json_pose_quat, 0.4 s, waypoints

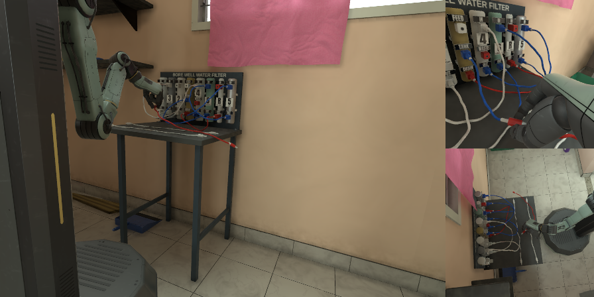R 553 -10 845, 47 15 -87, 36 -93 4, 0, tips 19 44 148, 22 70 150, 8 54 76, -14 51 67. Base. Camera -565 -648 887, 95 23 -20, 24 -97 5
{"arm": {"position": [0.553, -0.010, 0.845], "rotation": [0.029, -0.950, -0.182, -0.252], "gripper": 0.000, "thumb": [0.019, 0.044, 0.148], "index": [0.022, 0.070, 0.150], "middle": [0.008, 0.054, 0.076], "ring": [-0.014, 0.051, 0.067]}, "base": [0.000, 0.000, 0.000]}

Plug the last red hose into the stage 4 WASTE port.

{"arm": {"position": [0.582, -0.106, 0.875], "rotation": [-0.029, -0.953, 0.031, -0.299], "thumb": [0.022, 0.062, 0.142], "index": [0.025, 0.053, 0.144], "ring": [-0.014, 0.051, 0.068]}}
